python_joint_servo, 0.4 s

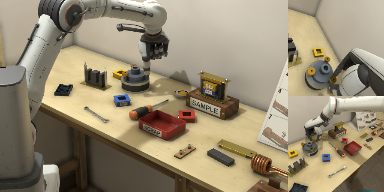R joints 44 31 78 17 51 -65, 642 -424 88, 0 1 -100, 99 -16 0, 13, tips 22 43 176, 22 91 178, 10 64 88, -14 61 80, -31 60 72. Torso joints 371. Base. Camera -1066 -263 799, 90 -8 -43, -8 -100 1
arm.servo_j([0.762, 0.537, 1.363, 0.297, 0.885, -1.134])
arm.gripper.move(0.013)
arm.move_thumb(0.022, 0.043, 0.176)
arm.move_index(0.022, 0.091, 0.178)
arm.move_middle(0.010, 0.064, 0.088)
arm.move_ring(-0.014, 0.061, 0.080)
arm.move_little(-0.031, 0.060, 0.072)
torso.move(0.371)
base.move(0.000, 0.000, 0.000)

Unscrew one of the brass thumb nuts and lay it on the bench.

arm.servo_j([0.683, 0.453, 1.489, -0.013, 0.647, -0.395])
arm.gripper.move(0.017)
arm.move_thumb(0.022, 0.040, 0.176)
arm.move_index(0.022, 0.094, 0.178)
arm.move_middle(0.009, 0.063, 0.099)
arm.move_ring(-0.014, 0.057, 0.088)
arm.move_little(-0.031, 0.057, 0.079)
base.move(0.000, 0.000, 0.001)
